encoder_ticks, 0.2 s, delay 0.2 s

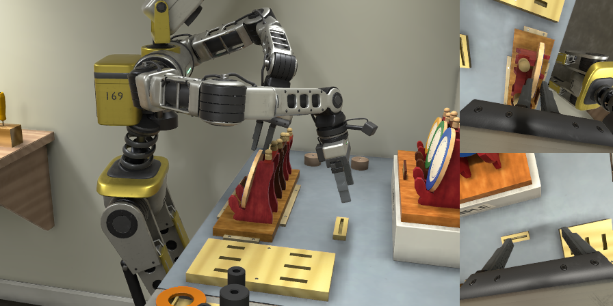R joints 98 56 -104 102 -101 73 60, 505 -280 153, 28 -6 -96, -20 -98 0, 98. L joints 113 -17 -106 74 -48 80 160, 306 -152 208, -22 5 -97, -95 20 23, 17. Torso joints 437. Base. Camera 296 -1525 640, -5 95 -31, 100 5 0
3168,2684,862,3209,896,2880,2733,98,3338,1851,837,2893,1498,2953,3865,17,437,0,0,2048

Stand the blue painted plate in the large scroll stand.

3168,2684,862,3209,896,2880,2734,98,3393,1858,889,2835,1537,3038,3841,40,437,0,0,2048
